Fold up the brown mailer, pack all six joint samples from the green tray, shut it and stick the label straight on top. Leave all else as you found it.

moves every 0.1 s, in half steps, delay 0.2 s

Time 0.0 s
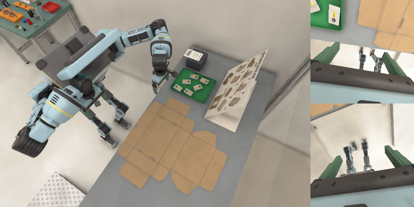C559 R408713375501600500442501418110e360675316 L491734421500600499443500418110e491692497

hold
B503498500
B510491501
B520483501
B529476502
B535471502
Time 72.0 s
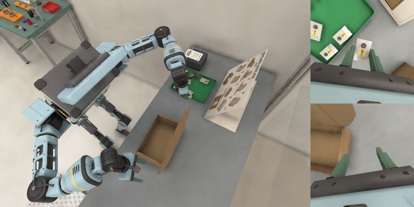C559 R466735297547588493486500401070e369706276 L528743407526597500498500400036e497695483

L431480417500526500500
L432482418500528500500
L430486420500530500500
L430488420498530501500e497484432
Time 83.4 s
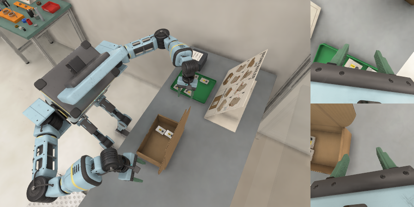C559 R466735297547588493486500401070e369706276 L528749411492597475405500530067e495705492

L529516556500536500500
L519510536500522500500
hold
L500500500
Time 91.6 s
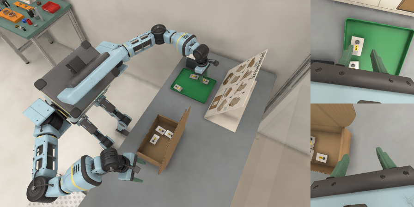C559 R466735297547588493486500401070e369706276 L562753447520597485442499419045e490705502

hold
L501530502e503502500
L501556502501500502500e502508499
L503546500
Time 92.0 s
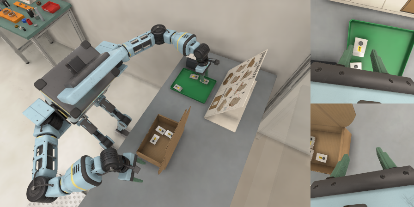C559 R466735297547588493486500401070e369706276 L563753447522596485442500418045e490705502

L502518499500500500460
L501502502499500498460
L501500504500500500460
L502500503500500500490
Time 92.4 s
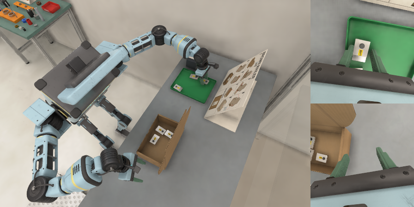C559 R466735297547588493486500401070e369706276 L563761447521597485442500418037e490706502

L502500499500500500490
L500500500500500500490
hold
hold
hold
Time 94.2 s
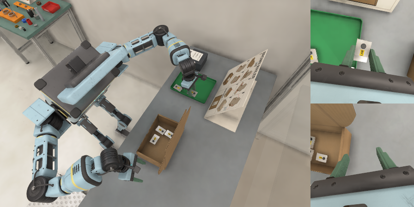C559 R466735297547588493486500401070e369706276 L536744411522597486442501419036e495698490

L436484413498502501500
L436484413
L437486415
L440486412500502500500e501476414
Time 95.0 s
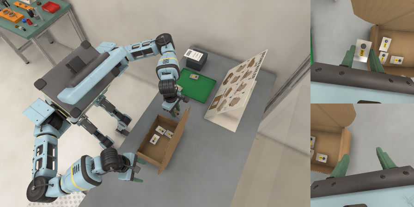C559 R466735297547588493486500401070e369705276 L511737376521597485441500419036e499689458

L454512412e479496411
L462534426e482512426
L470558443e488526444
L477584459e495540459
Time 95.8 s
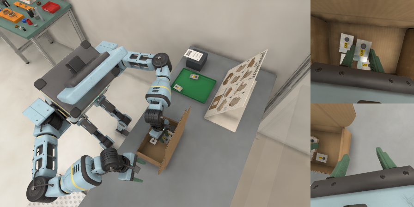C559 R466735297547588493486500401070e369705276 L494755344521597485441500419036e493695428

hold
hold
hold
hold
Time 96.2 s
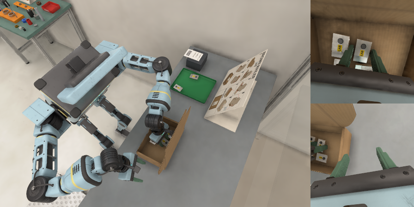C559 R466735297547588493486500401070e369705276 L493762343521597485440500420044e494699426

hold
L502470503
L504438509
L512416519e501454524
L515414531500498500500
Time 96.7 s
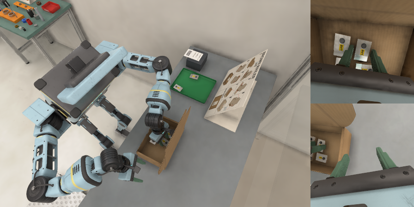C559 R466735297547588493486500401070e369705276 L494757343521597485440500420044e494698427

L523428548
L531448562500496500500
L540474577501494502500
L543490588501494502500e517494587
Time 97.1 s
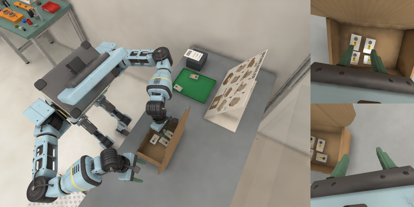C559 R466735297547588493486500401070e369706276 L497741352521597485441500419044e495690434

L545500594500494500500
L545502594500492500500
L546508595501492502500
L545510594500494500500e500512590
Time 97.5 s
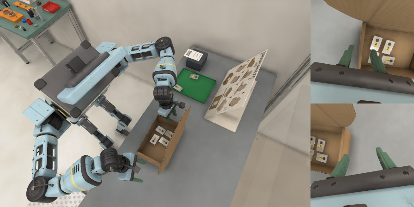C559 R466735297547588493486500401070e369705276 L507739371522597485445500417044e498689453

L545514594502494499500e494512589
L545514594502494499500e490516587
L543516595501494502500e486522585
L543518595501494502500e483522578
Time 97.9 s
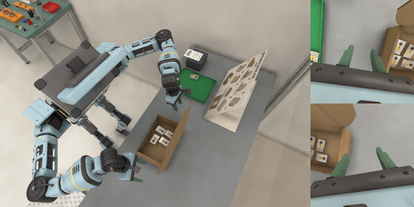C559 R466735297547588493486500401070e369706276 L516741391523597487449500414044e499692472

L545518594500492500500e479524575
L544516592500492500500e475522573
L543518595502494499500e473524567
L545516594502494499500e470522564
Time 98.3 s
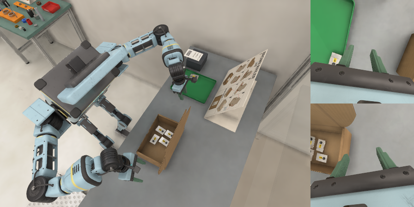C559 R466735297547588493486500401070e369705276 L526745411523597488454500411044e495697490

L545516594500494500500e469518558
L545516594500494500500
L545518594500494500500
L545516594500494500500
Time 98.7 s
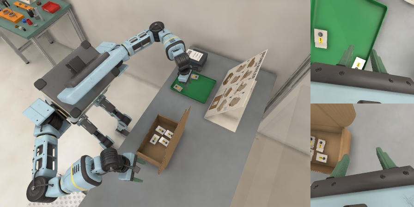C559 R466735297547588493486500401070e369705276 L535748432523597489457500410044e488701504

L545516594500492500500
L542514586502494499500
L526510555502496499500
hold
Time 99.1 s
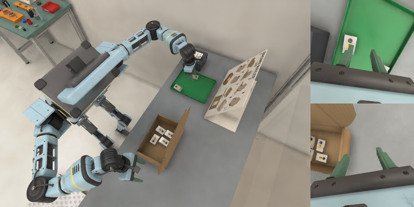C559 R466735297547588493486500401070e369706276 L545752452524597490462500408044e482706514

hold
hold
L501528502
L500554503500502500500
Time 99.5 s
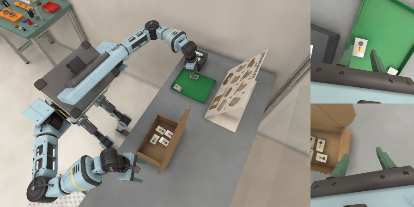C559 R466735297547588493486500401070e369706276 L547753457524597491463500407044e480707516

L500546503
L501518502500502500460
L502512503498500501460
L501512504498500501464
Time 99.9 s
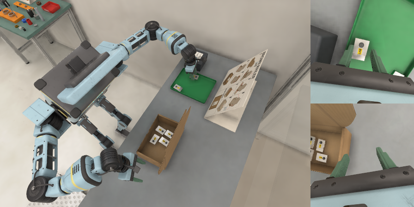C559 R466735297547588493486500401070e369706276 L547759457525596491462501408043e479708517

hold
hold
hold
L501514504501500502540
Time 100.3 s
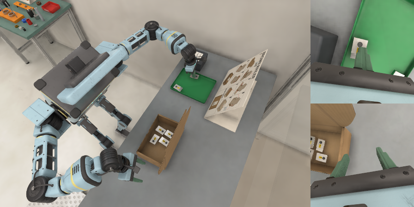C559 R466735297547588493486500401070e369706276 L547759457525596490462500408000e479708517

L501514504501500502540
L502514503501500502540
hold
hold
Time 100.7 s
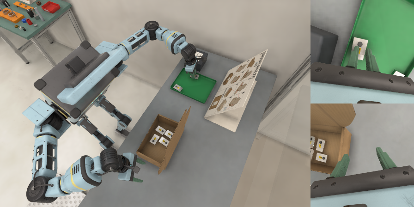C559 R466735297547588493486500401070e369706276 L547759458525596490461500408027e479708517

hold
L501512504
L500502503
L498488501
L500470500
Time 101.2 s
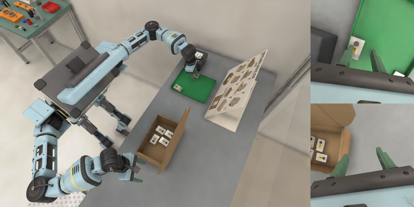C559 R466735297547588493486500401070e369706276 L547759457525596490461501408044e479708517

L500460497
L498472497
L499490498
hold
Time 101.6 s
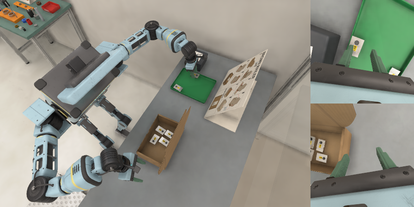C559 R466735297547588493486500401070e369706276 L547753457524597490461500408045e479708517

hold
L503500500500484500476
L507502502500470500500
Re499500498 L507504502500464500500e508490491
L507504502500464500500
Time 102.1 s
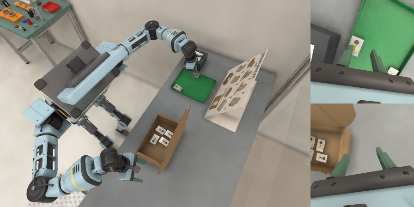C559 R466735297547588493486500401070e369706276 L547753457524597490463500407045e480707516

L507502502500464500500
L505504504500464500500
L504502502500464500500
L504504502500464500500
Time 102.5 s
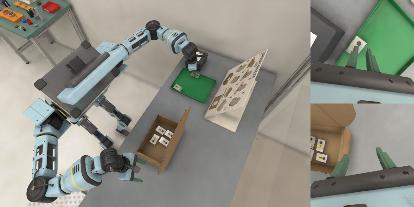C559 R466735297547588493486500401070e369706276 L548754458526597498492500400021e481706514

L506504501500464500500
L505504504500464500500
L505502504500464500500
L504502502500466500500
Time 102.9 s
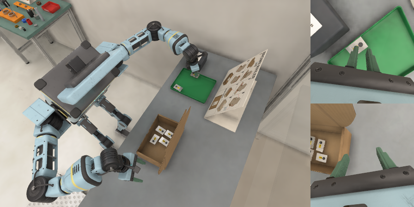C559 R466735297547588493486500401070e369706276 L549754458525597505519500402021e483706512

L504502502500466500500
L506504501500464500500
L504504502501464502500e510490480
L504502502500464500500
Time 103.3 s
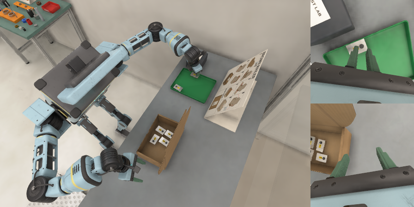C559 R466735297547588493486500401070e369706276 L551755459523597511544500410021e486705509

L504502502502464499500
L505504504502464499500
L504504502500468500500
L503504500500470500500
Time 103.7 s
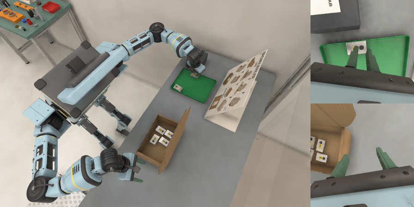C559 R466735297547588493486500401070e369706276 L551755459519597517567500426021e488704506

L503514500500470500500
L503520500500474500500
L501518502500486500500
hold
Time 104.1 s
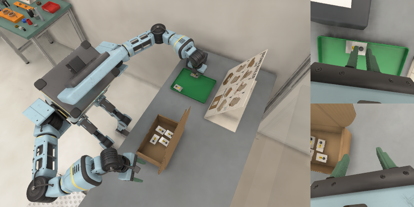C559 R466735297547588493486500401070e369706276 L552756460515597521581500441021e490704502

L500504500
L500504500500500500479
hold
hold
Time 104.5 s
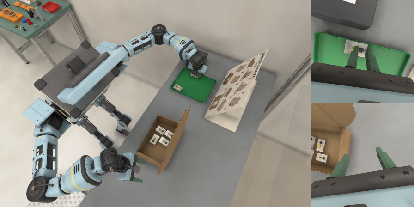C559 R466735297547588493486500401070e369706276 L552759460513597522586500449021e490705501

hold
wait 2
L496462495500502500500
L492428486500506500500
L477430462500518500500e501472492
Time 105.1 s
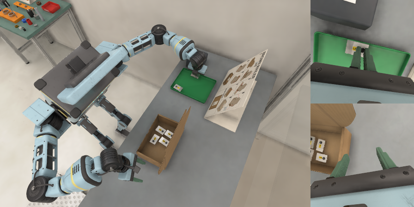C559 R466735297547588493486500401070e369706276 L552759460513597522586500449009e490705501

L461458437501528502500
L453476423501534502500
L451484417500536500500
L448486414498538501500
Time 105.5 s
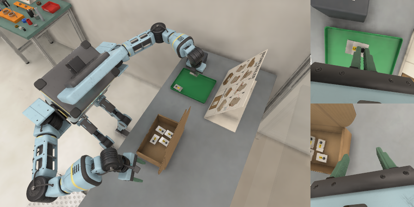C559 R466735297547588493486500401070e369705276 L548747452516597521579500439009e491700500

L447486415498538501500e512482469
L447486415500536500500
L448484414500536500500
L448486414498538501500
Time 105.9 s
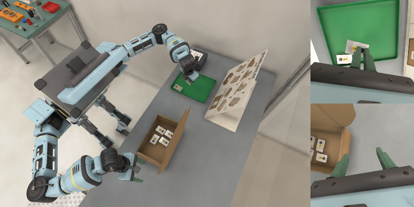C559 R466735297547588493486500401070e369706276 L537744434521597515560500420009e493698495

L447486415498538501500
L447486415500538500500e512480446
L447486415500538500500e510474443
L447484415500536500500
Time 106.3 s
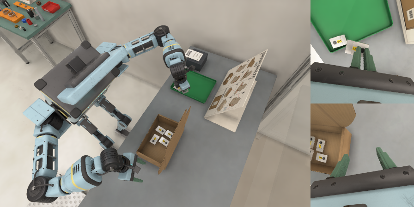C559 R466735297547588493486500401070e369706276 L525740415524597509535500406009e496695485

L447484415500536500500
L448486414498538501500
L448488414498536501500
L446490413500534500500e498482427
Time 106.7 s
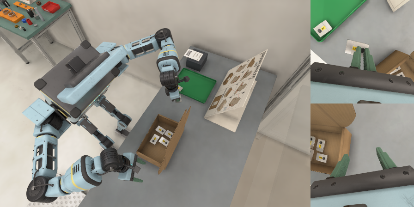C559 R466735297547588493486500401070e369705276 L514737397526596502508500400009e498691472

L444492412500532500500e494482422
L445492409500530500500e492490419
L442496406498530501500e488496414
L442500406498528501500e482492412
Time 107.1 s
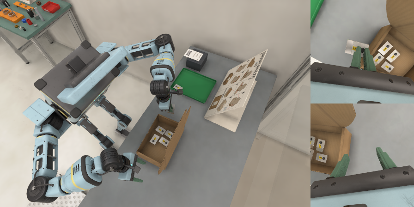C559 R466735297547588493486500401070e369706276 L502735378526597496482500402009e498688456

L442500406500526500500
L442500406500526500500
L442500406497526500500
L445504409497526500500
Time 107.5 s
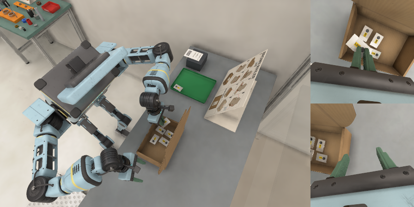C559 R466735297547588493486500401070e369705276 L490734357524597491462500408008e495686437

L449510418500524500500e462504426
L469508451
hold
hold
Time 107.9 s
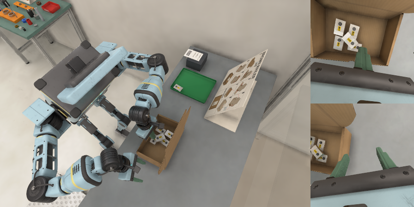C559 R466735297547588493486500401070e369705276 L478735338521597486445500416000e487688419

L505504506500488503540
L507510510501476504540
L511512512502470506540
L512510513501470504533
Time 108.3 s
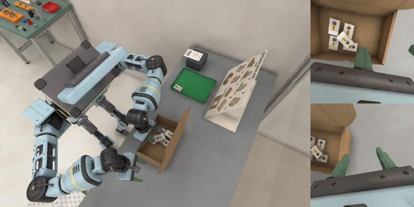C559 R466735297547588493486500401070e369705276 L477736336521597486447500415000e486688418

L511510514501472504500
L510512513501472504500
L511512512502470506500
L511510512502470506500
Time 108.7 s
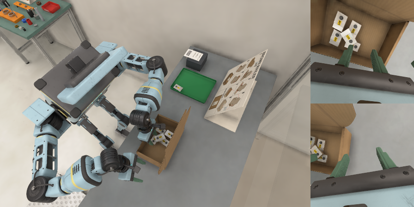C559 R466735297547588493486500401070e369705276 L479738339520598492466499406046e487689418

L510510513501472504500e504502505
L510510513501472504500e503498508
L510510513501472504500
L510512510501474504500
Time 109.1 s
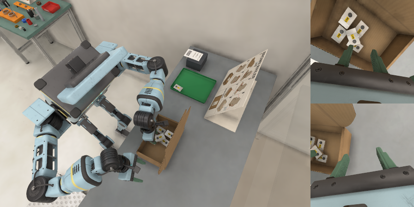C559 R466735297547588493486500401070e369705276 L482741342517599497488499401046e488691419

L507512510501476504500
L507512510501476504500
L511518512501474504500
L512528513501470504500
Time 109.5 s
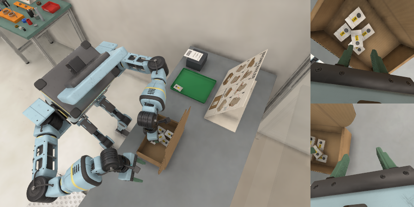C559 R466735297547588493486500401070e369706276 L484743344514599500507499400046e489691420

L514546515500466503500
L515560514500468503500
L509560508501480502500e507528502
L504546502e502516499
